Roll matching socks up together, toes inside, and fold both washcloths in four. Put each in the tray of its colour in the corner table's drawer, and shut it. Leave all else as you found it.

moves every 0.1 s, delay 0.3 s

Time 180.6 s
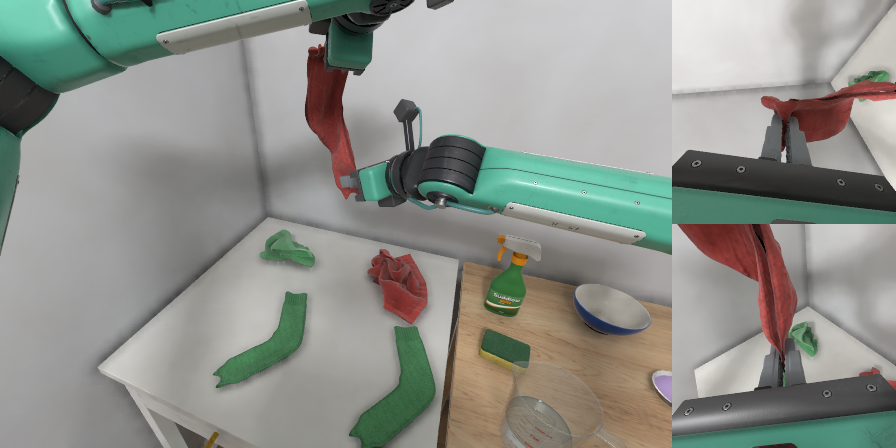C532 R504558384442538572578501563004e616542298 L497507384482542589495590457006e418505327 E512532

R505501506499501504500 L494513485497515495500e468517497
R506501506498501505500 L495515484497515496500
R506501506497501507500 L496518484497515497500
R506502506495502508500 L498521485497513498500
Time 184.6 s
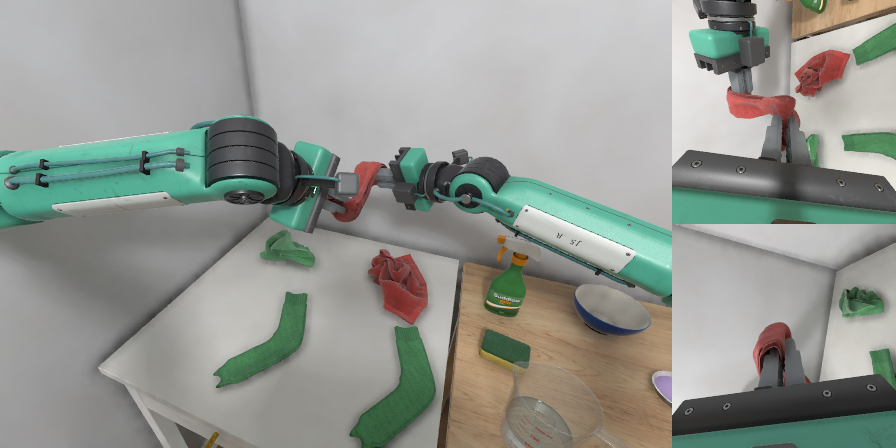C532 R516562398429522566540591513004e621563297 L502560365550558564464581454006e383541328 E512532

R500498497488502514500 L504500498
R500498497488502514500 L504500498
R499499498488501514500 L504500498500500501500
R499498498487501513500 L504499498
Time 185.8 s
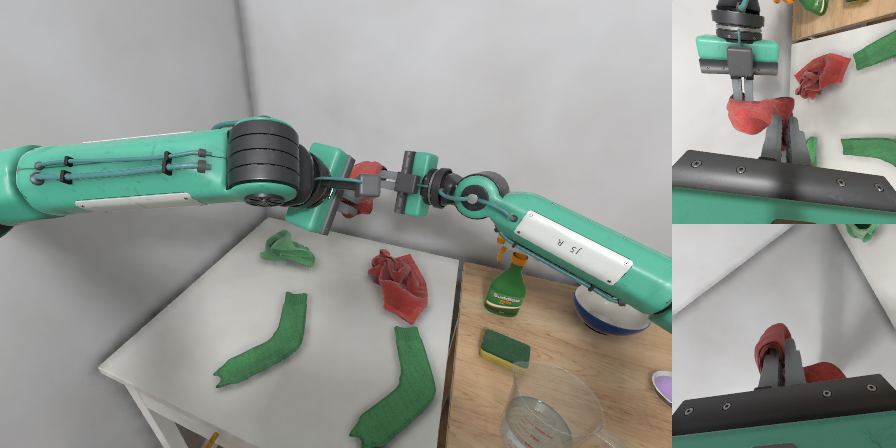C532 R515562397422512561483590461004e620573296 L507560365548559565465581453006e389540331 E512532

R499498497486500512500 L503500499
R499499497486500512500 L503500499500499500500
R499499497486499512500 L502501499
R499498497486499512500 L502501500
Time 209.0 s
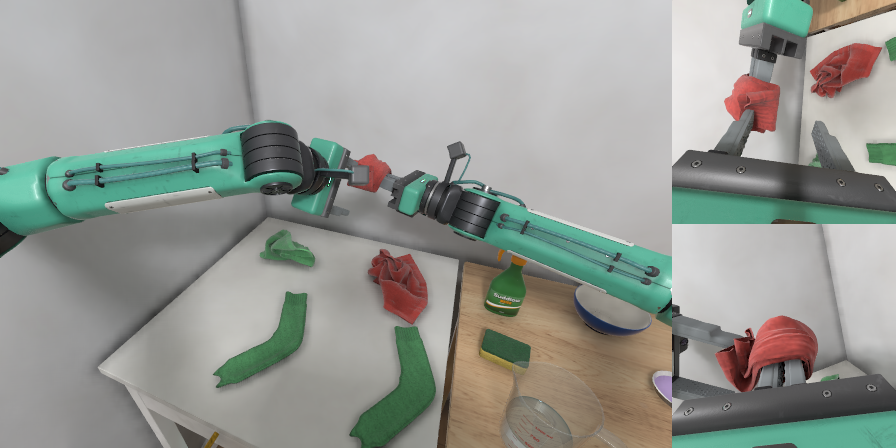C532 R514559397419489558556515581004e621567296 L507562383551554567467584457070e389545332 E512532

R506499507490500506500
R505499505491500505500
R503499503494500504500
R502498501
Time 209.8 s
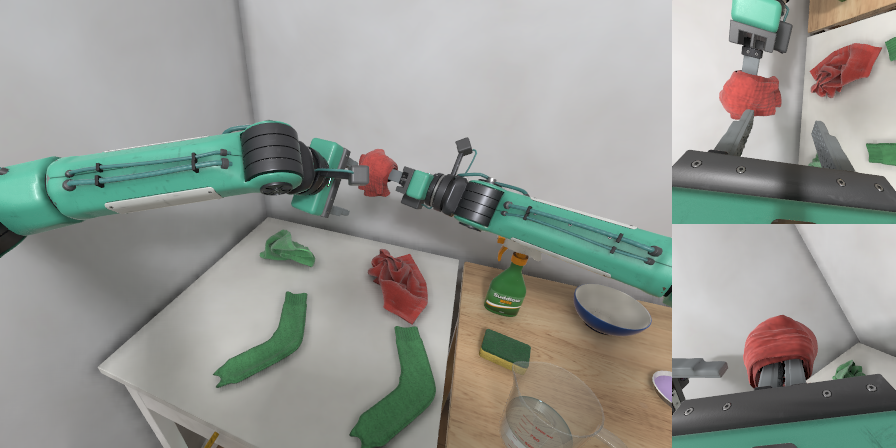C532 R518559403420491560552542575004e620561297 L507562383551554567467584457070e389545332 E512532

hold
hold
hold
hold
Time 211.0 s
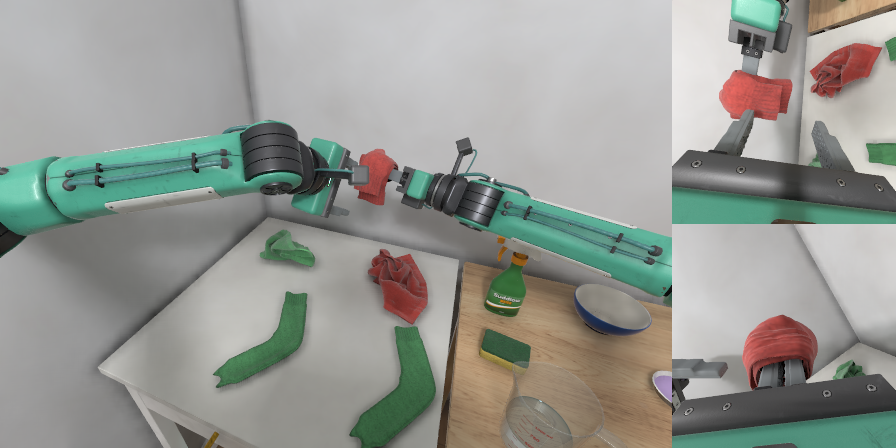C532 R518559403420491560551542575004e620561297 L507562383551554567467584457070e389545332 E512532

hold
hold
hold
hold
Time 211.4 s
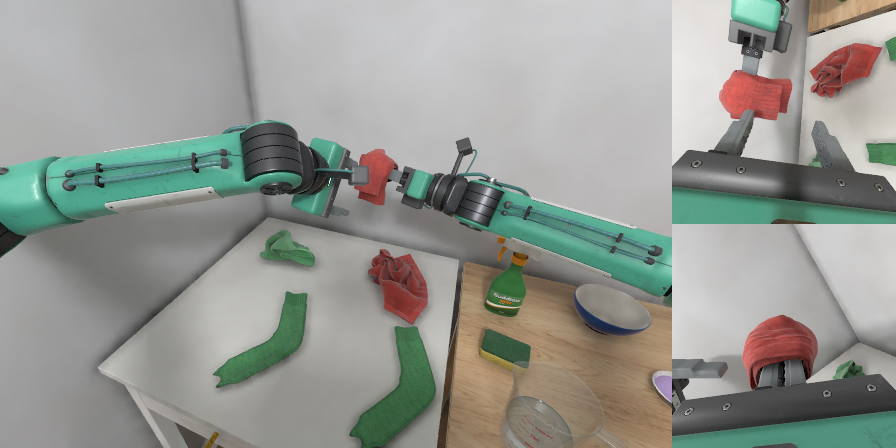C532 R518559403420491560551542575004e620561297 L507562383551554567467584457070e389545332 E512532

hold
hold
hold
hold
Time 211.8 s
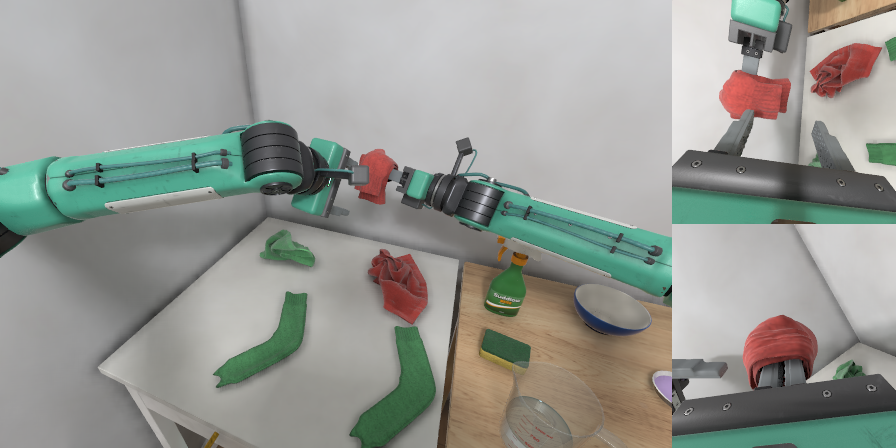C532 R518559403420491560551542575004e620561297 L507562383551554567467584457070e389545332 E512532

hold
hold
hold
hold
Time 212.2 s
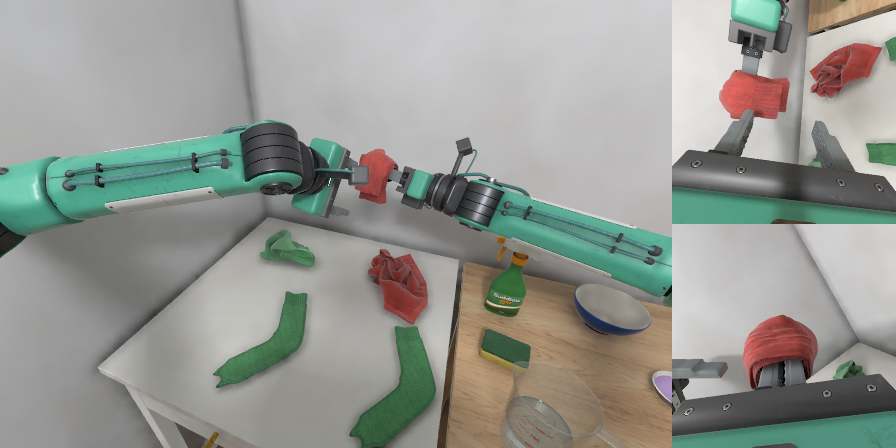C532 R518559403420491560551542575004e620561297 L507562383551554567467584457070e389545332 E512532

hold
hold
hold
hold
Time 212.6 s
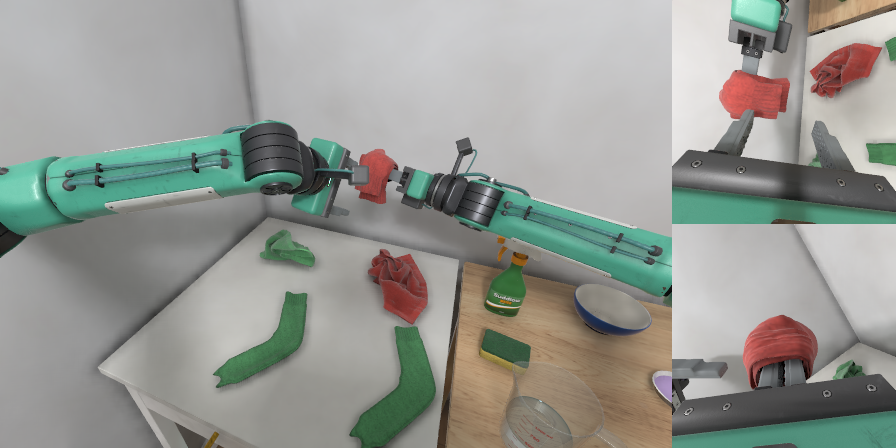C532 R518559403420491560551542575004e620561297 L507562383551554567467584457070e389545332 E512532

hold
hold
hold
hold
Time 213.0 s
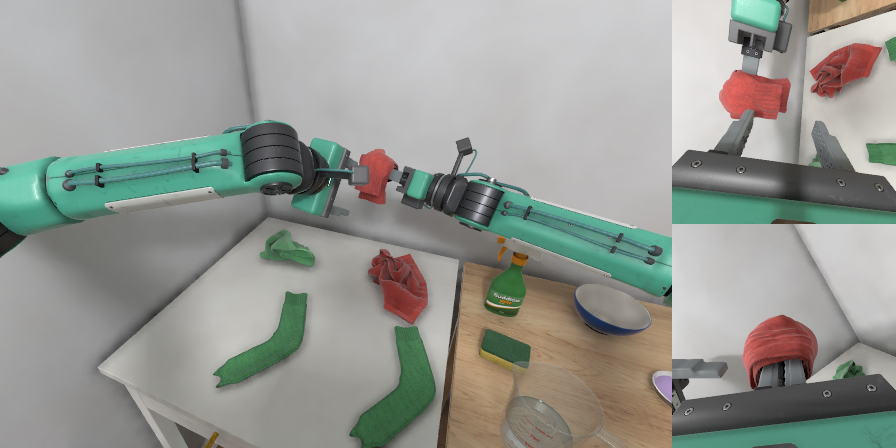C532 R518559403420491560551542575004e620561297 L507562383551554567467584457070e389545332 E512532

hold
hold
hold
hold
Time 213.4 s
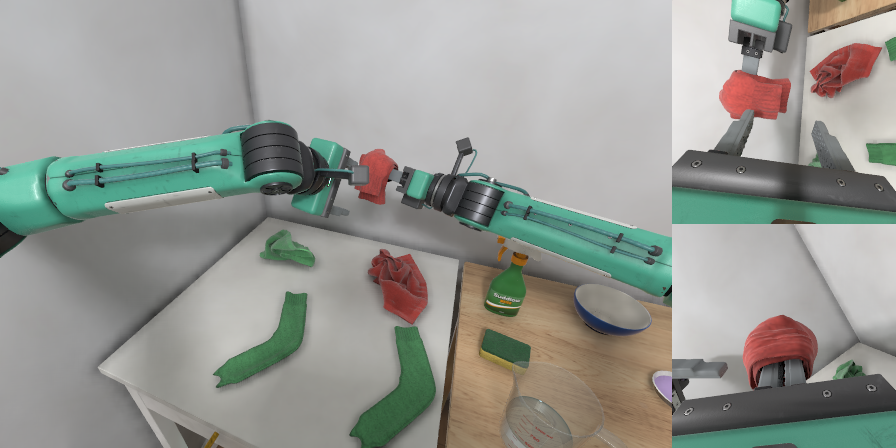C532 R518559403420491560551542575004e620561297 L507562383551554567467584457070e389545332 E512532

R500499498499500501500 L500496499499500501535
R500499498497500502500 L499493500498500502500
R500499499496500503500 L499489501496500503500
R500499499494499504500 L498486502495500504500
R500499499493499505500 L498482504493500505500
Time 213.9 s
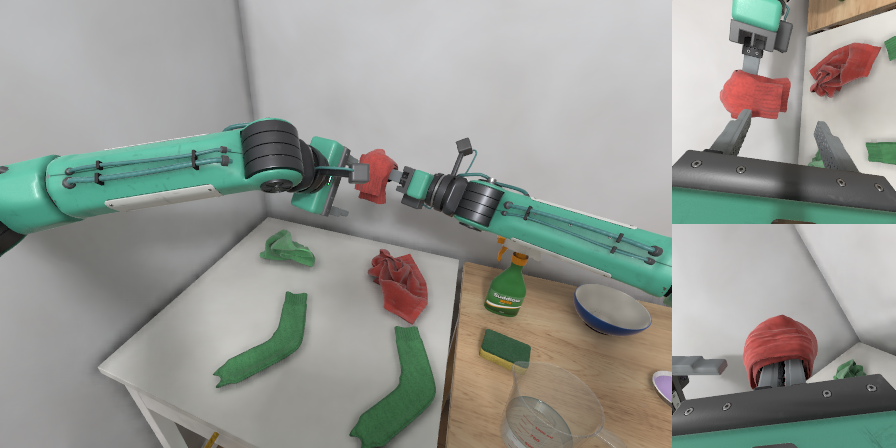C532 R518559403420491560551544574004e621561297 L507562383550555567466584457086e389544332 E512532

R500499498492500506500 L498480505492500506500
R500499498491500506500 L500481507491500507500e517481504
R501499498491499506500 L502483509491499508500
R501498499492499505500 L505485512492499509500
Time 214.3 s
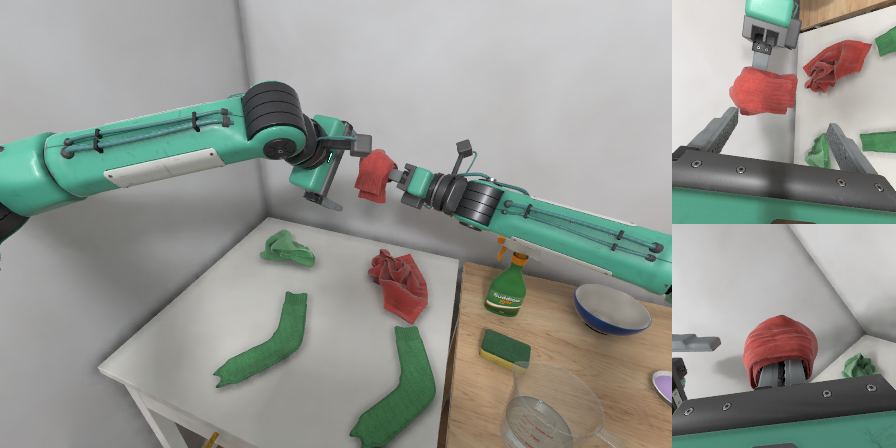C532 R518559403420492560547553570004e620559297 L506556385547564561461577450105e391540332 E512532

R500499499492499505500 L507488514492499509500
R500499499493499505500 L508490516492500509500
R500499499493499505500 L508491516493500509500
R500499498494500504500 L507492513494499508500
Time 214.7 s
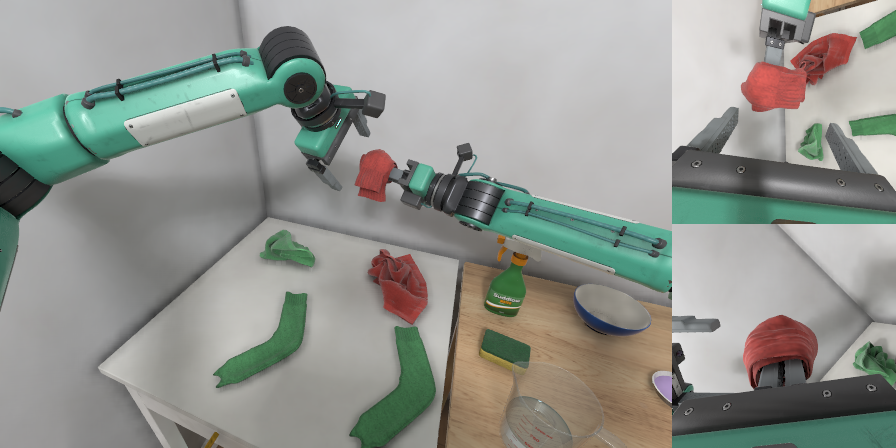C532 R518559403421493560542565563004e620558297 L507549390538576553453565440105e400532334 E512532

R500499498495500503500 L506493510495499506500
R500499498496500503500 L504495507496500505500
L502496505498500503500
R499499499499500501500 L501498502499500502500
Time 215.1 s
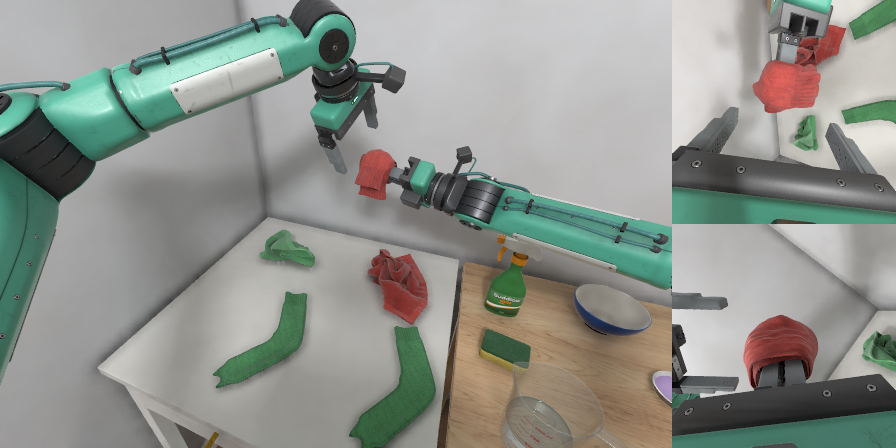C532 R518559403421493560537574557004e620556297 L510546396527586544446552434105e413527337 E512532

hold
hold
hold
hold
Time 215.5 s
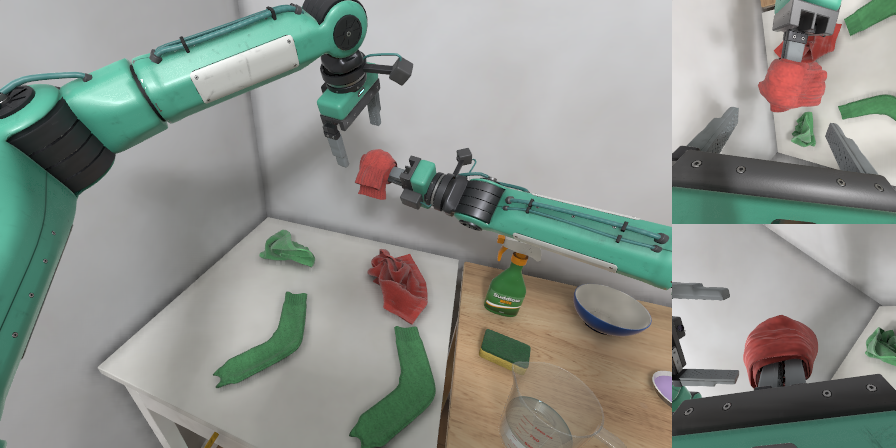C532 R518559403421493561535576554004e620556297 L511545399523588541443547432105e419525337 E512532

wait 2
L500499499500499500505
L500500499
L501502499
L502504498
L503505498
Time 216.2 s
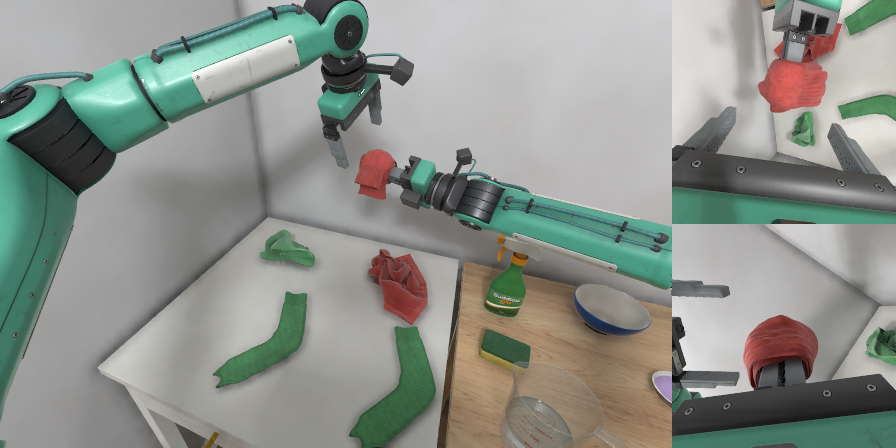C532 R518559403421493561535576554004e620556297 L512545399523588541444547432110e419525338 E512532

L502505499
L502505499e503501501
L502505499
L502504498
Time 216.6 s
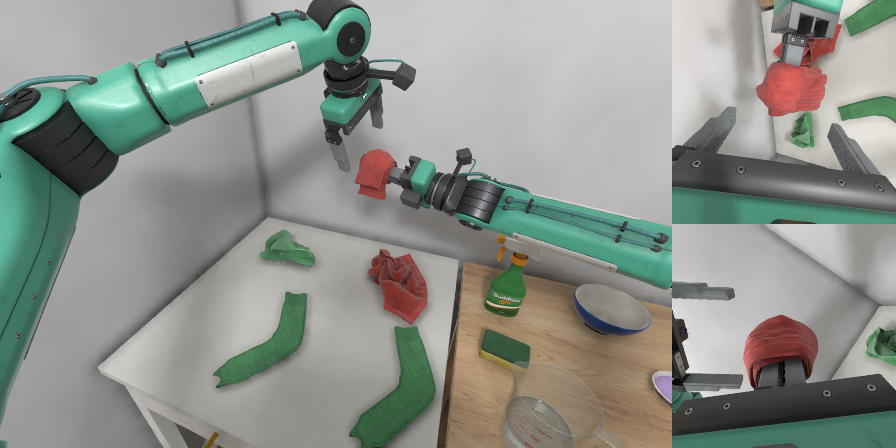C532 R518559403421493561535576554004e620556297 L513547398523588541444547431110e419525338 E512532

L502504498
L502504499501500499500
L502504499
L501504499
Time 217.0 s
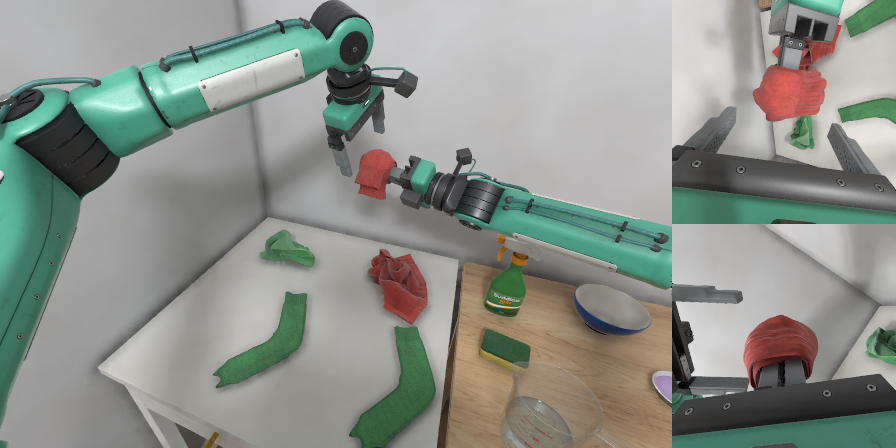C532 R518559403421493561535576555004e620556297 L513550398523588541444547432110e420526338 E512532

L502504499
L502505499
L502505499
L502504499
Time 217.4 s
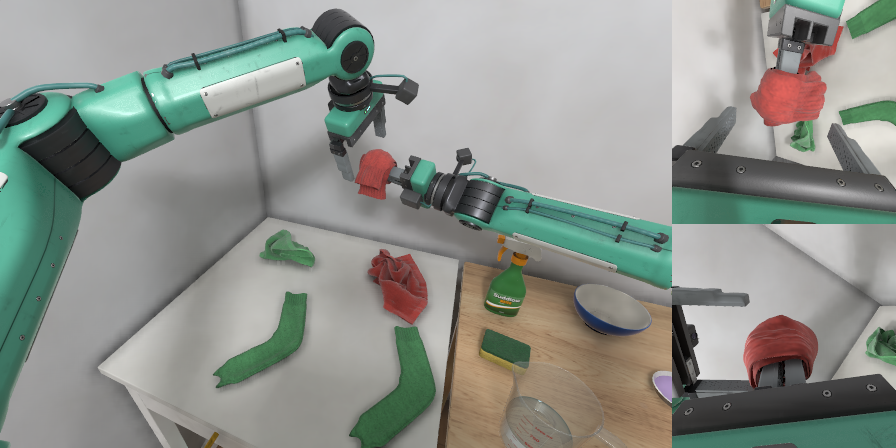C532 R518559403421493561535576555004e620556297 L514552399524588542444548432110e419527338 E512532

L502504500
L501504500
L501505501
L501505501
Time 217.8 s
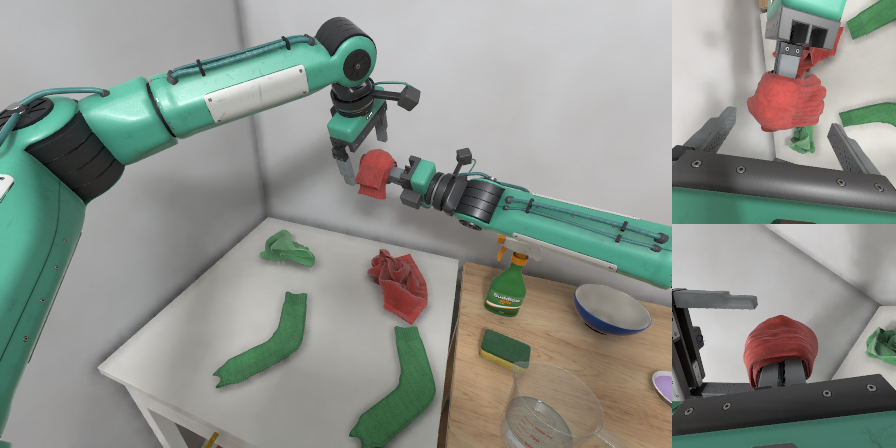C532 R518559403421493561535576555004e620556297 L515554399524588542444548432110e420528339 E512532

L501504501
L501504501
L502504500
L502504500
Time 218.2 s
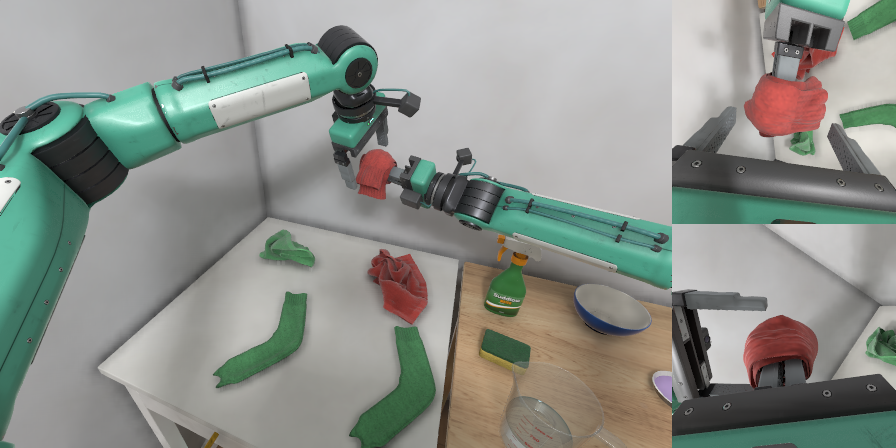C532 R518559403421493561535576554004e620556297 L516557400524588542444548432110e420529339 E512532

L501504501
L501504501
L501504501
L501504501
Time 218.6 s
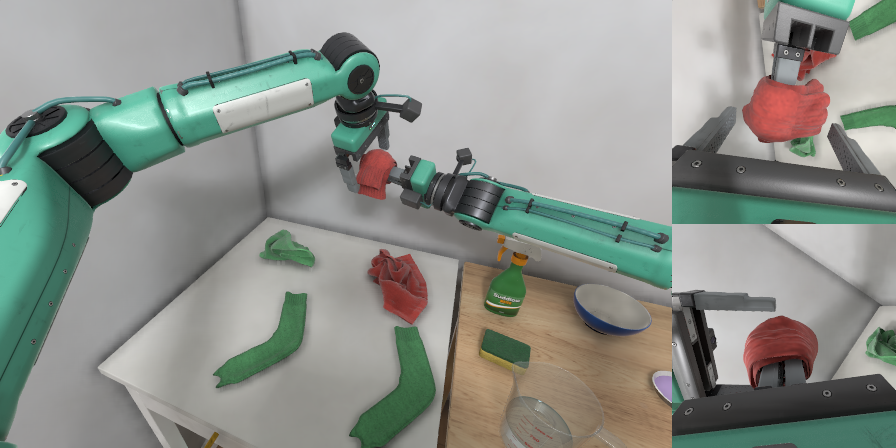C532 R518559403421493561535576555004e620556297 L517559400524588542444548432110e421530340 E512532

L501504501
L501504501
L501504501
L501504501
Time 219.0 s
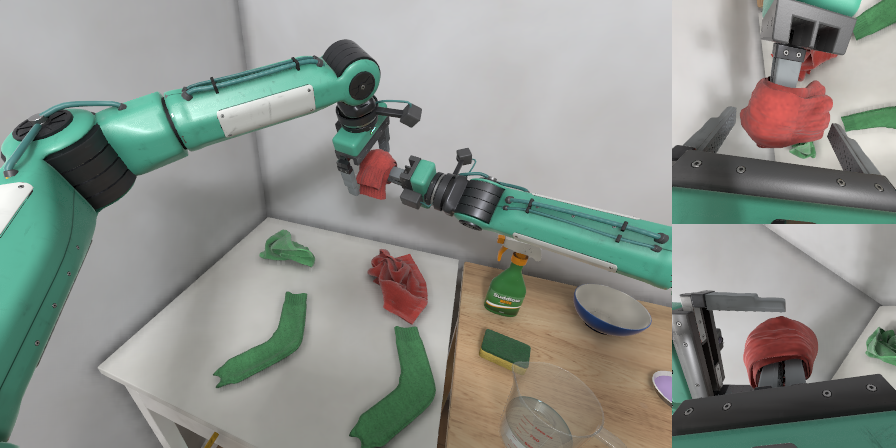C532 R518559403421493561535576554004e620556297 L517561401524588542444548432110e422531340 E512532

L502504501e505500501
L502504501
L501503501
L501504501
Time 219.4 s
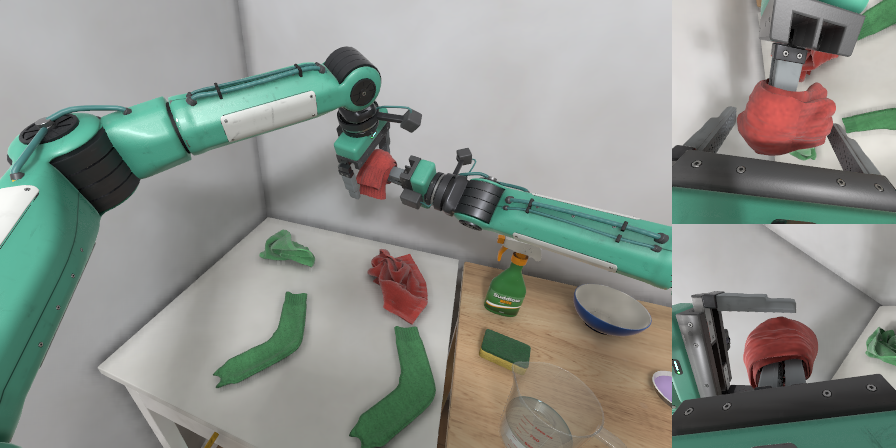C532 R518559403421493561535576554004e620556297 L518563402524588542444548432110e422533341 E512532

L501504501
L502505501
L502505501
L501504501
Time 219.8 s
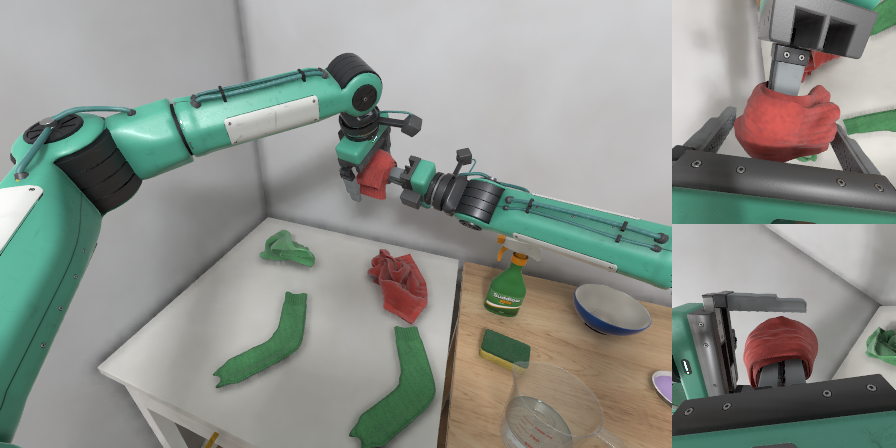C532 R518559403421493561535576554004e620556297 L519565403524588542444548432110e423533341 E512532

L500502500
hold
hold
L500499499499500500460
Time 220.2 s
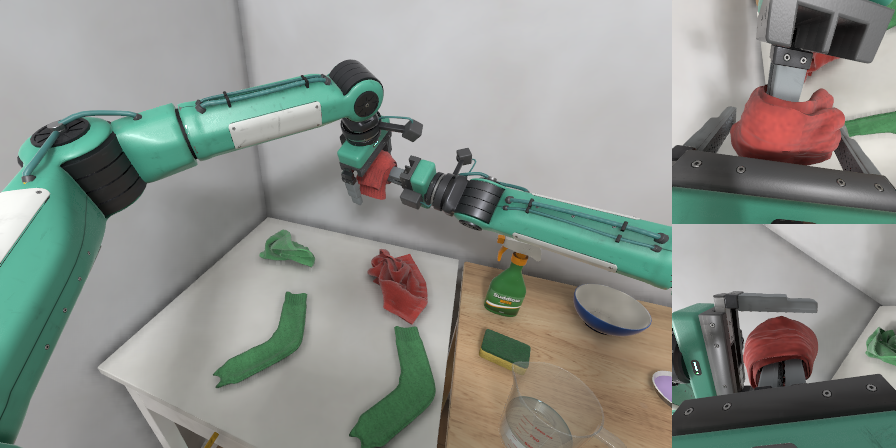C532 R518559403421493561535576554004e620556297 L519567404524588542444548432110e424534341 E512532

L501499499499500500460
L501498500500500500460
L501497501500500500490
L501497501500500500490
L501498501500500500490
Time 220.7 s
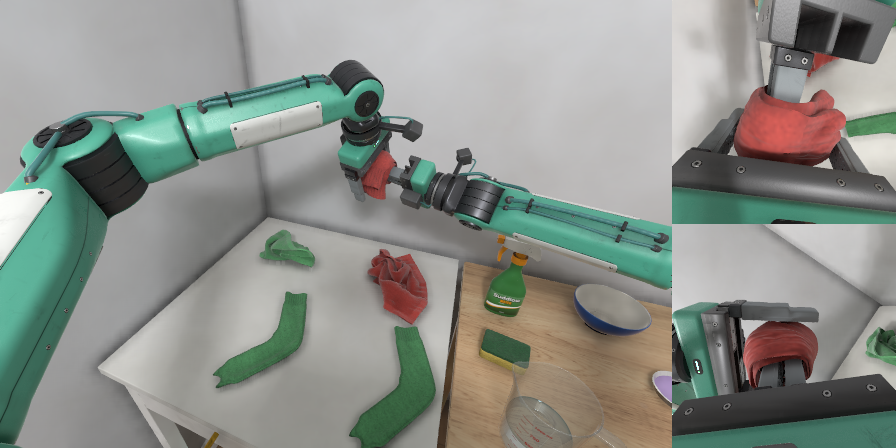C532 R518559403421493561535576555004e620556297 L520568404524588541444547431080e424534342 E512532

L501498500500500500490
hold
L500499499
hold
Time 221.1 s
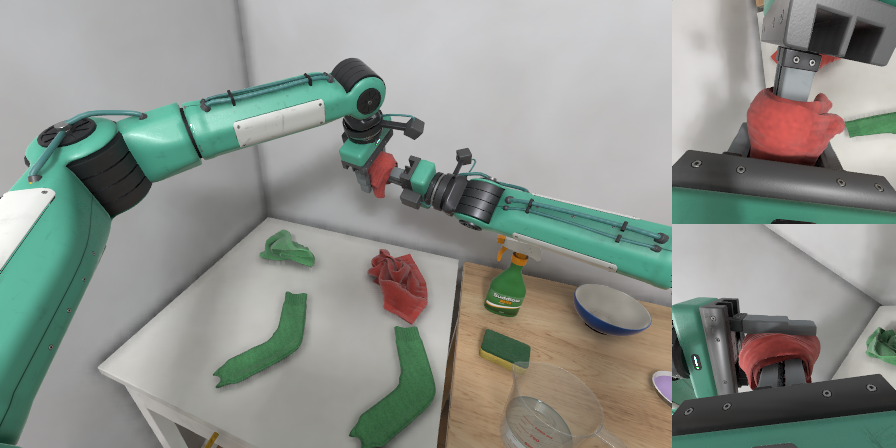C532 R518559403421493560535576555004e620556297 L520567405524588541444547431055e426534342 E512532

hold
hold
hold
hold
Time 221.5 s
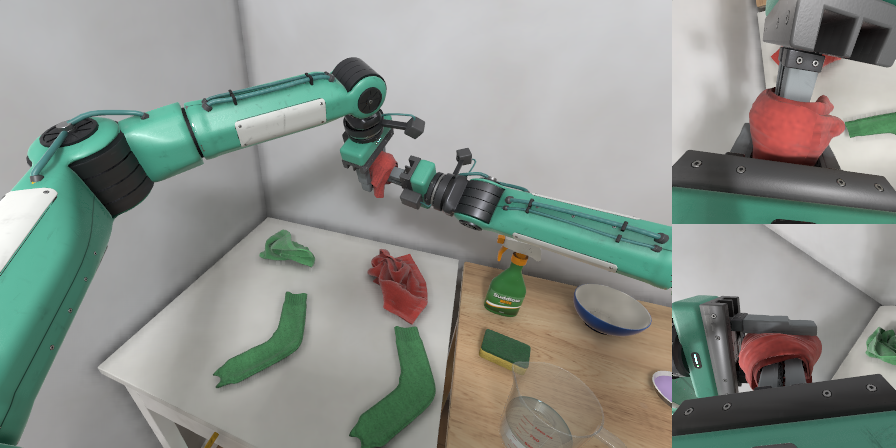C532 R518559403421493560535576555004e620556297 L520567406524588541444547431048e426534342 E512532

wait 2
L499499499
hold
L499499498
hold
L499499499500500500497
L499499499500500500509
L499499498500500500497
hold
L500499499501500500497
hold
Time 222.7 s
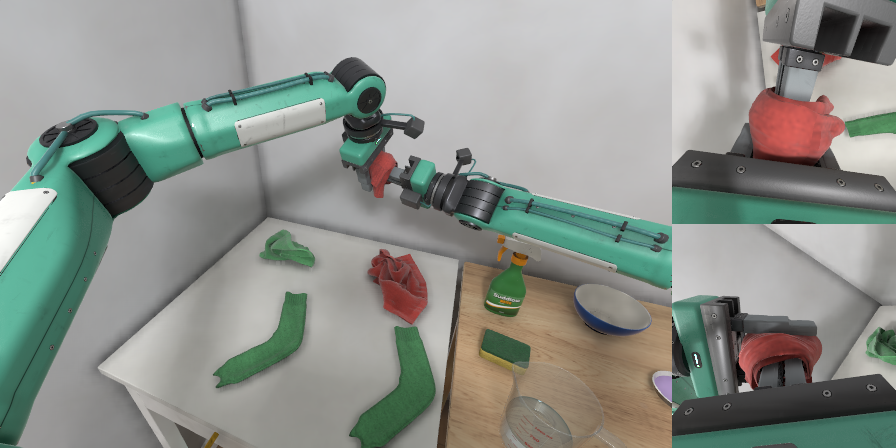C532 R518559403421493560535576555004e620556297 L520567406524588541444547431048e426534342 E512532

hold
L499499498
hold
hold
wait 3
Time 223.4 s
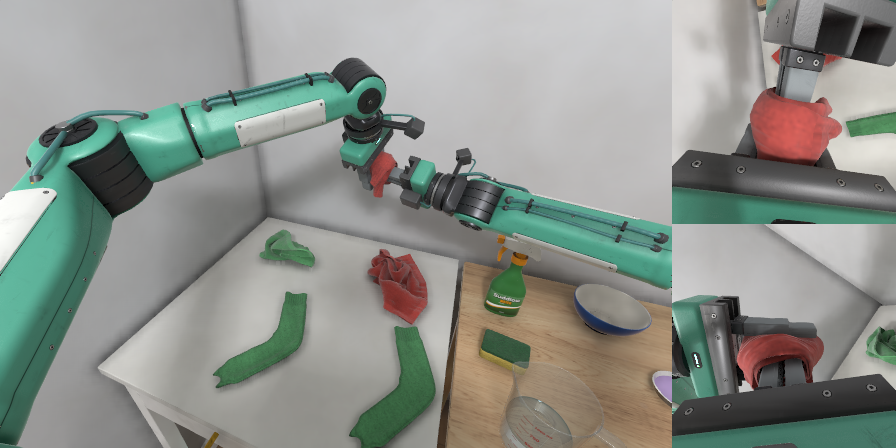C532 R518559403421493560535576555004e620556297 L520567406524588541444547432041e426534342 E512532

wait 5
R501499498 L500499499
R502499498
R502499498 L500498499
R502499497
R503499497
R503499497 L499499499
R502499497
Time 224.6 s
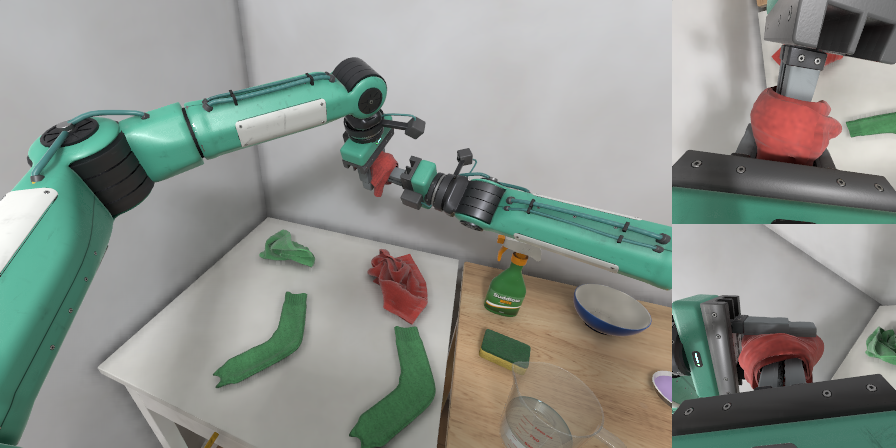C532 R518559403421493560535576555004e620556296 L521567406524588541444547432041e426534342 E512532

R502499497 L499499499500500500497
R502499497 L499499499500500500496
R502499497
R503499496
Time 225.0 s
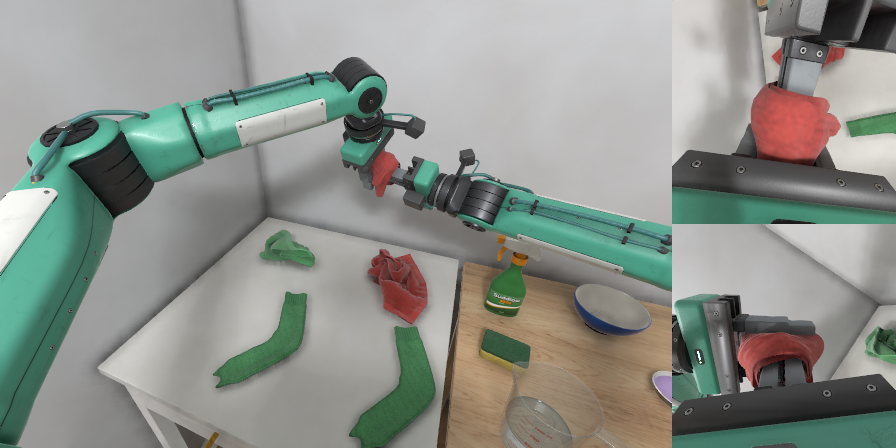C532 R519559402421493561535576554004e621556296 L521567406524588541444547432041e426534342 E512532

R503499496
R503500497
R502500497
R502499497
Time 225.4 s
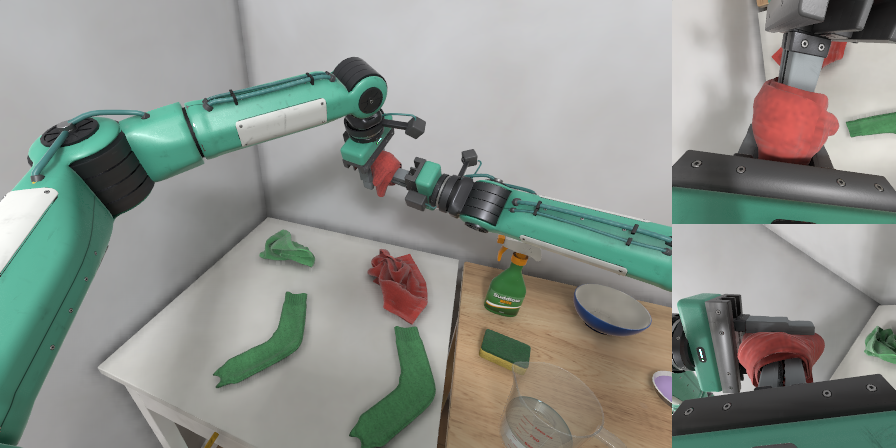C532 R520559401421493561535576554004e622556295 L521567406524588541444547432038e426534342 E512532

R502499497
R502499496
R502499496 L499499499500500500497
R502499497 L499499499500500500496
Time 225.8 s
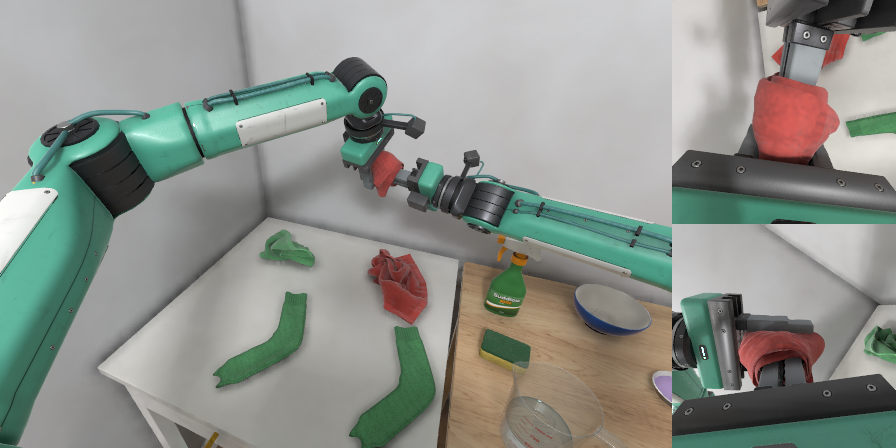C532 R521560401421493561535576554004e623556294 L521567406523588541444547432038e426534342 E512532

R502499497
hold
L500499499500500500497
L500499499500500500496
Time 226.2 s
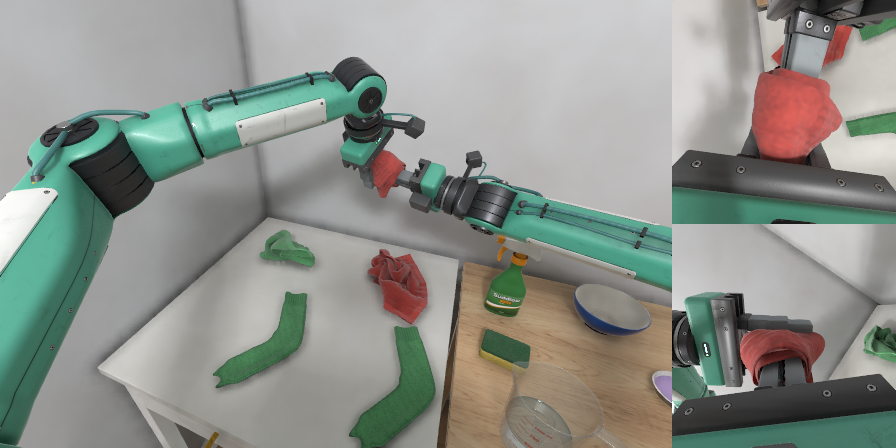C532 R522560400421493561535576554004e624556294 L521567406523588541444547432034e426534342 E512532

hold
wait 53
L499499499500500500496
hold
L500499499500500500496
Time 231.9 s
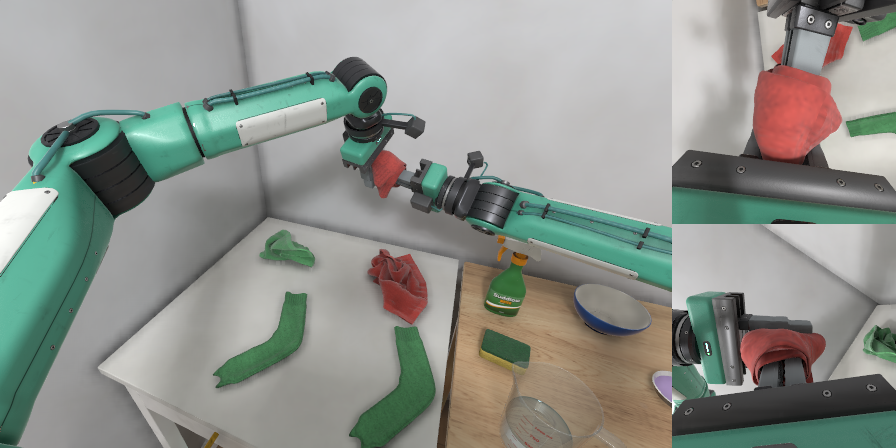C532 R522560400421493561535576554004e624556293 L521567406523588541444547431031e426534342 E512532

hold
L500499498500500500496
hold
L500499498500500500496
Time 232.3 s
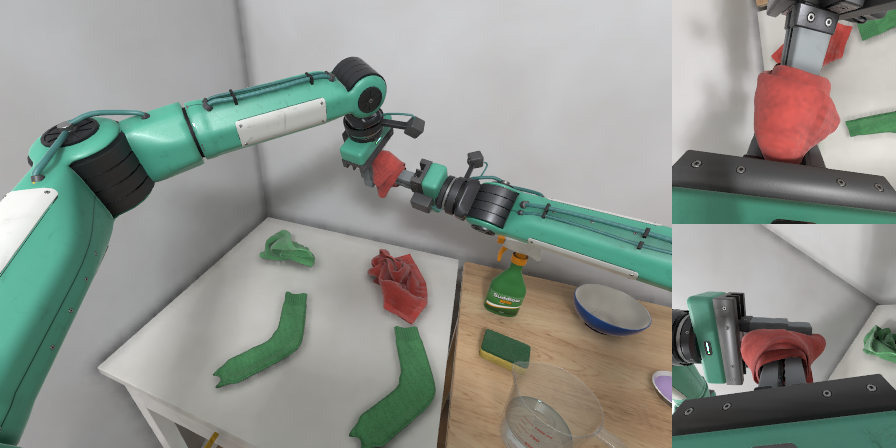C532 R522560400421493561535576554004e624556293 L520567406523588541444547431026e426534342 E512532

hold
L501499498501500500496
hold
hold
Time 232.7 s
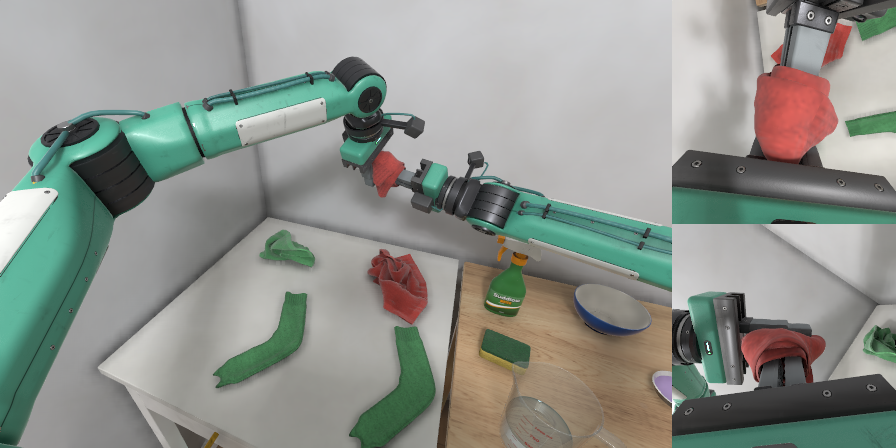C532 R523560399421493561535576555004e624556293 L520567406523588541444546431022e426534342 E512532

hold
R498499500500500500510 L500499499500500500496
R498499500500500500506
L501499498500500500496
hold
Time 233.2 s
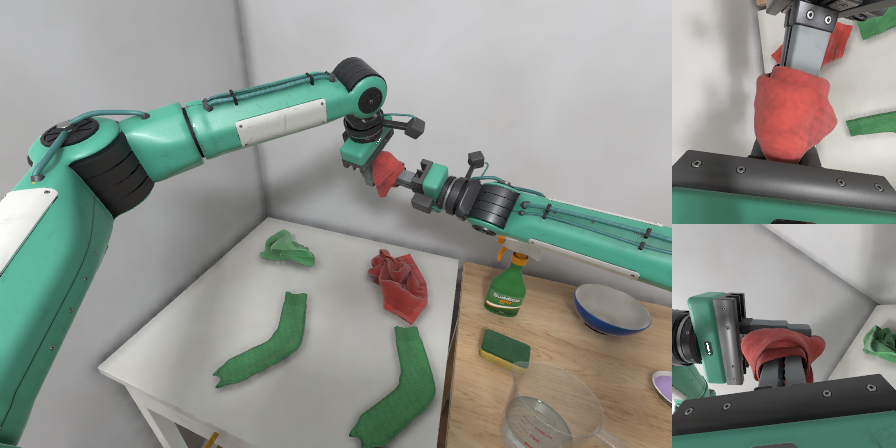C532 R523560399421493561535576555004e624556293 L520567406523588541444547432021e426534342 E512532

L501499498500500499496
hold
R498499498
R499499498
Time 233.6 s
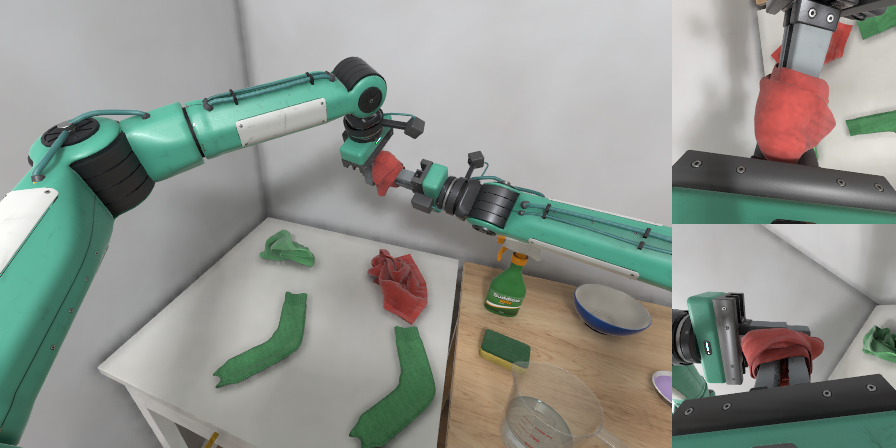C532 R523560400421493561535576554010e624556293 L520567406523588541444546431015e426534342 E512532

R501499497 L501499498500500500496
R502499497
R502499496
R502499496
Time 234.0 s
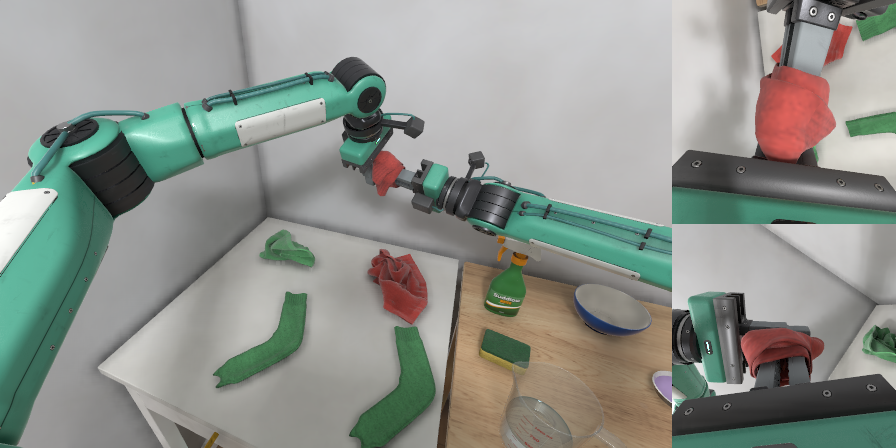C532 R523560399421493561535576554010e625556293 L520567406523588541444547431014e426534342 E512532

R503499496 L499499499501500500497
R504499496 L499499499501500500497
R504499496 L499499499500500500497
R503499497 L499499500500500500497
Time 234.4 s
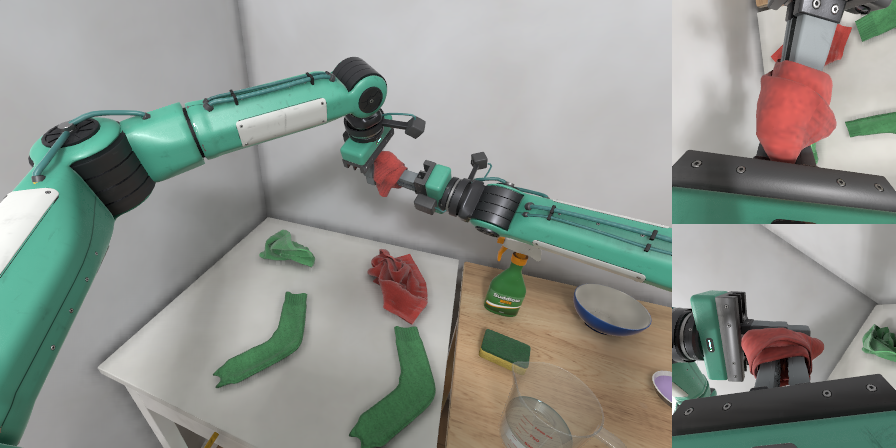C532 R524560398421493561535576554010e626556292 L521567406523588541444546431012e426534342 E512532

L498499500
R501500498 L498499500500499500497
hold
R501499498
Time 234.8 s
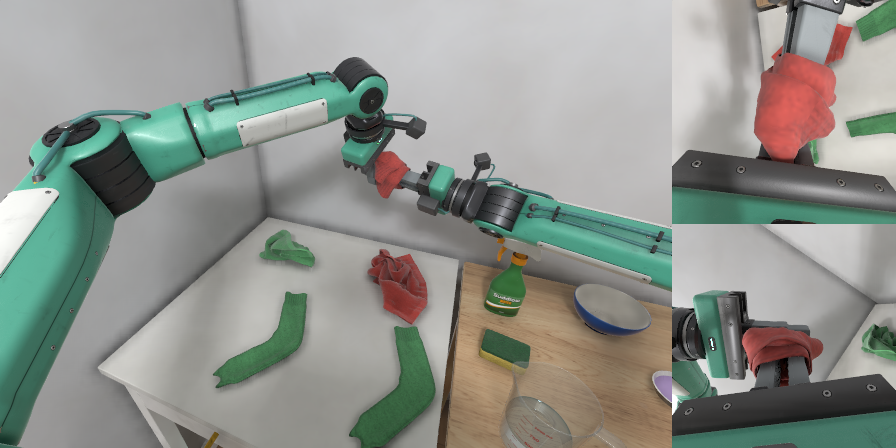C532 R525560398421493561535576554010e627556291 L521567406523588541444547432010e426534342 E512532

hold
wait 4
R502499497
R503499496
R504499496
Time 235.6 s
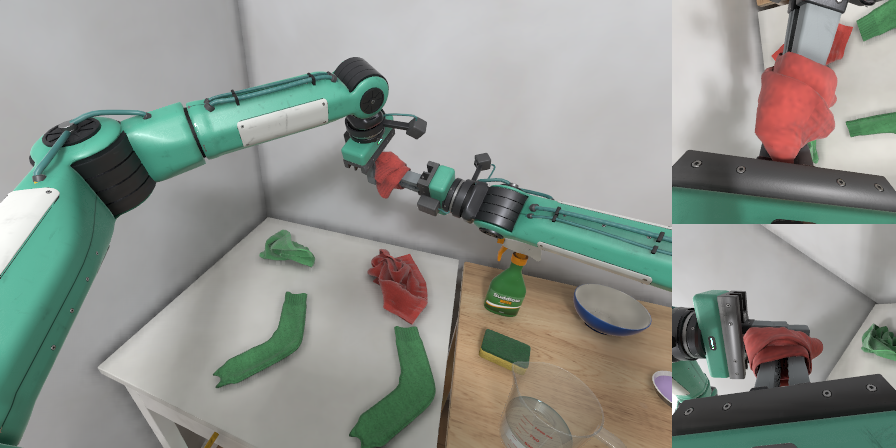C532 R525560398421493561535576554010e627556291 L521567406523588541444547431009e427534342 E512532

R505500496
R505500495
R506500495
R505499495
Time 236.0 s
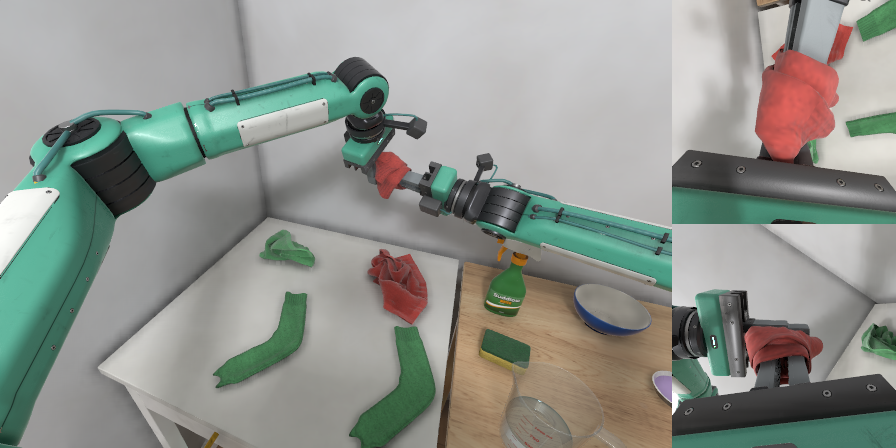C532 R526560397421493561535576554010e627556290 L521567406523588541444547431009e427534342 E512532

R505499496
R504500496
R504500496
hold
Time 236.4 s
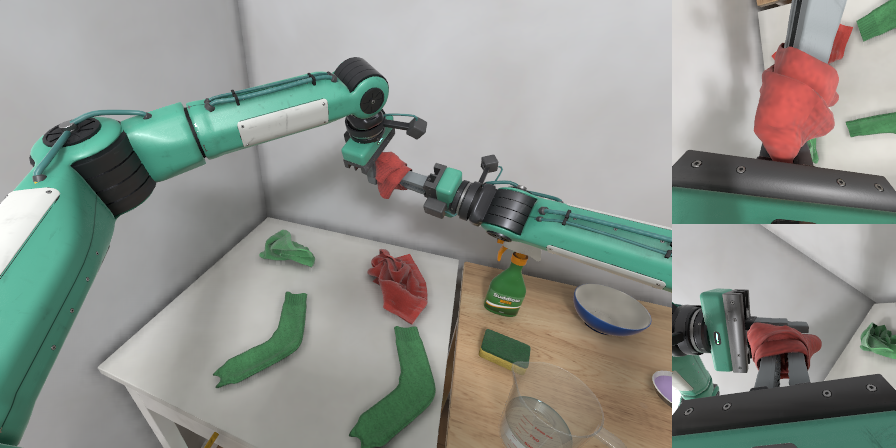C532 R528560395421493560535576554010e629556289 L521567406523588541444547431009e427534342 E512532

R501499498
hold
hold
hold
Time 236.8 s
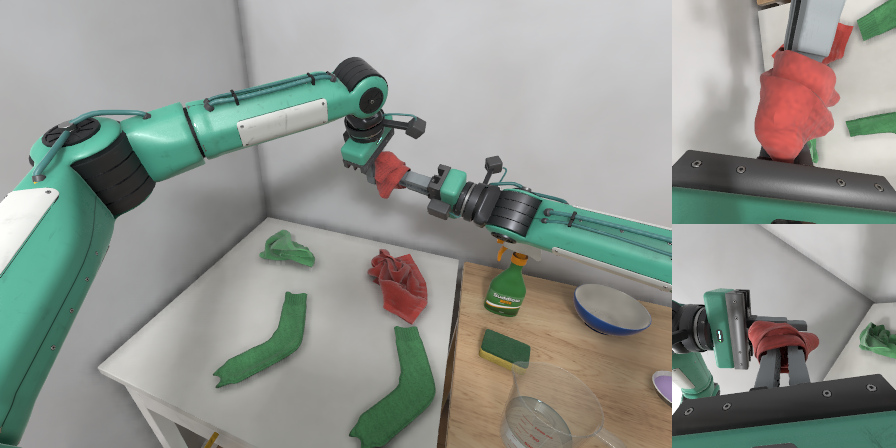C532 R529560395421493561535576554010e630556288 L521567406523588541444547431009e426534342 E512532

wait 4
R501499497
R504499496
R507500494
R508500492
R510500490
R512500488
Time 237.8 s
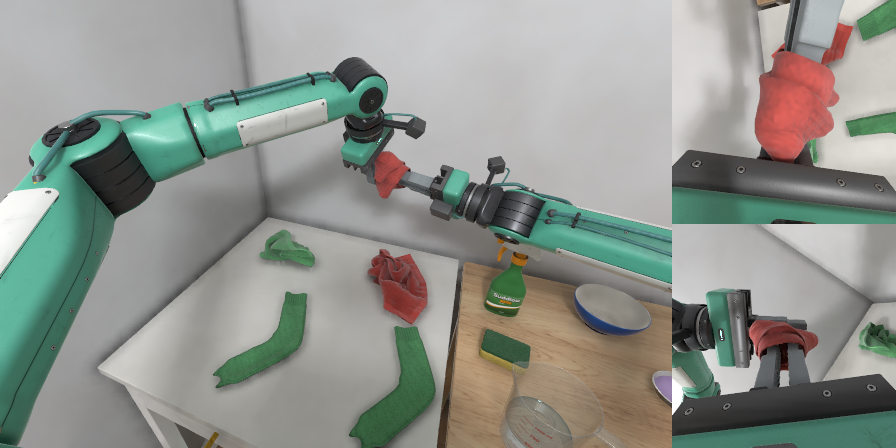C532 R530560394421493561535576554010e631556287 L521567406523588541444547431009e426534342 E512532

R512500486501500499500
R510499485502500497500
R507498484502500496500
R506498483502501496500
